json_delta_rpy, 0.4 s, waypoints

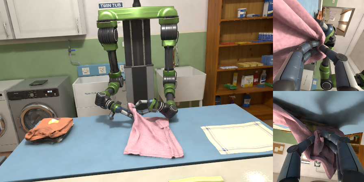R 401 -99 923, 4 84 -54, -96 -11 -24, 11, tips 0 -15 146, 12 14 147, -12 14 147. L 387 -77 965, 0 -99 -13, 0 -13 99, 0, tips 0 8 145, 12 -6 145, -12 -4 146. Base. Camera 1541 -138 1458, -95 6 -31, 8 99 -6

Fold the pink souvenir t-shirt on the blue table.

{"right": {"position": {"x": -0.1, "y": 0.0, "z": 0.0}, "grip": 0.00, "thumb": {"thumb_x": 0.0, "thumb_y": 8.7, "thumb_z": 0.1}, "index": {"index_x": 0.0, "index_y": -7.7, "index_z": 0.1}, "middle": {"middle_x": 0.0, "middle_y": -8.7, "middle_z": 0.1}}, "left": {"position": {"x": -0.2, "y": -0.2, "z": 0.1}, "thumb": {"thumb_x": 0.0, "thumb_y": -26.8, "thumb_z": -16.1}, "index": {"index_x": 0.0, "index_y": 19.1, "index_z": -9.8}, "middle": {"middle_x": 0.0, "middle_y": 20.0, "middle_z": -10.8}}, "base": {"forward": -0.1, "left": 0.0, "turn_left": 0.0}}
